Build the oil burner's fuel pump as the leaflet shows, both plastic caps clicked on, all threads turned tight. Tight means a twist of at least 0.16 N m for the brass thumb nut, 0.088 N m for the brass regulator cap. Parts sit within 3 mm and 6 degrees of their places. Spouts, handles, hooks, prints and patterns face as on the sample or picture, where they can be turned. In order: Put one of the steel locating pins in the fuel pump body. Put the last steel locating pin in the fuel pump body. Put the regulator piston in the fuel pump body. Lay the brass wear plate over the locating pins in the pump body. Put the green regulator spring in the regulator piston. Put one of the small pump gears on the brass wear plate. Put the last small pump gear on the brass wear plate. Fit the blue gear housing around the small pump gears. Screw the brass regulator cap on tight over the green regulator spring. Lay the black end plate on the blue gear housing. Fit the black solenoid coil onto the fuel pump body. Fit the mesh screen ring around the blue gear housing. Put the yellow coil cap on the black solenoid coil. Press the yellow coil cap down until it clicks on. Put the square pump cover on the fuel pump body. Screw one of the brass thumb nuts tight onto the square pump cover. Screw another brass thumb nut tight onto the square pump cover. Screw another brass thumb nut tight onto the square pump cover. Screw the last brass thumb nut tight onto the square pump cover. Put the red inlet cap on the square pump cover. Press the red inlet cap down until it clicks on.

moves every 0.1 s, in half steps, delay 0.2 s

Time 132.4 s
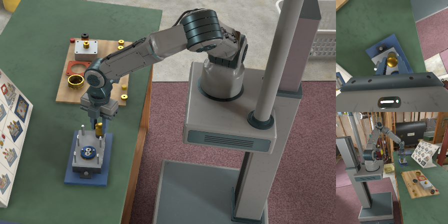C543 R464804545500600500587500451028e533694530

hold
R500502500500500500500
hold
hold
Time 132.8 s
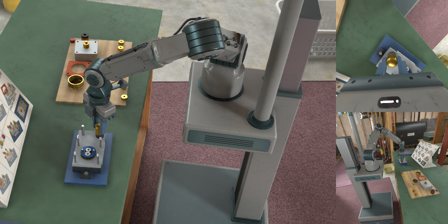C543 R464804545500600500568501426028e535697526

R501502502500494500510
R501502502500482500508
R500502500500446500500
R500502500500410500500
R500502500500388500500e484466538
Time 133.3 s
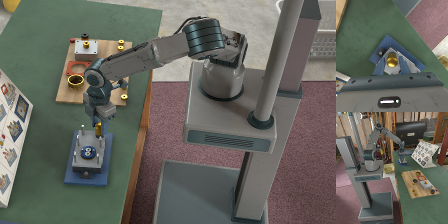C543 R464804546500600501571501430036e535696527

R501502502500384500500
R500502500500384500500
R500502500498384501500e483470542
R500502500498384501500
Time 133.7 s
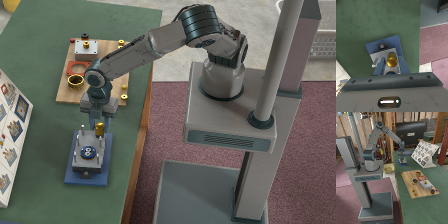C543 R464804545500600500600500492036e531690534

R501502502500384500500
R500500500500384500500
R500500500500384500500
R500502500501384502500
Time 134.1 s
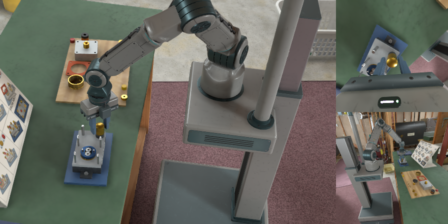C543 R464804545500600500574500567036e527685542

R500502500501384502500e488484536
R501502502500384500500
R500502500500384500500
R500502500500384500500
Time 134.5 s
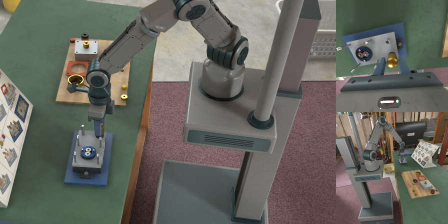C543 R464804545500600500501500600036e523681550

R500502500500384500500e487488534
R500502500500384500500
R501502502500384500500
R501502502500384500500
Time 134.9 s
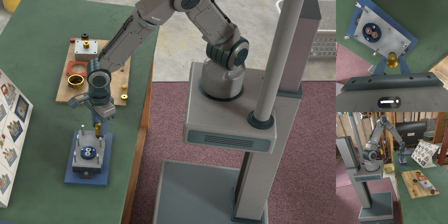C543 R464804545500600500428500569036e520679558

R501502502498384501500
R500502500498384501500e488494532
R500502500500386500500
R499502498501384502500
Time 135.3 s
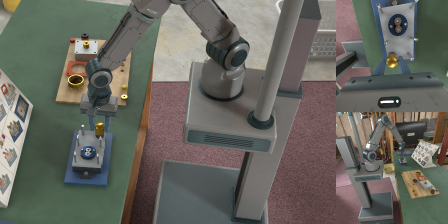C543 R464804545500600500400500495036e516678566

R500502500500384500500
R501502502500384500500
R500502500500388500500
R500502500498398501500
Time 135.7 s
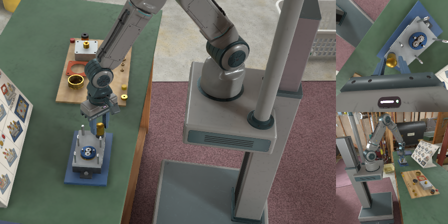C543 R464804545500600500435500424036e513677572

R500502500498414501500
R501502502500438500500
R500502500500458500500
R500502500500478500500
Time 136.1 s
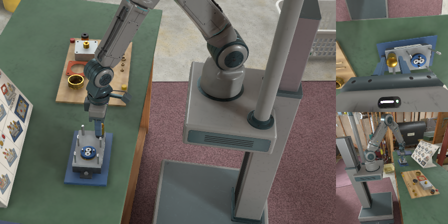C543 R464804545500600500502500400036e509678579

hold
hold
R500502500500500500480
hold
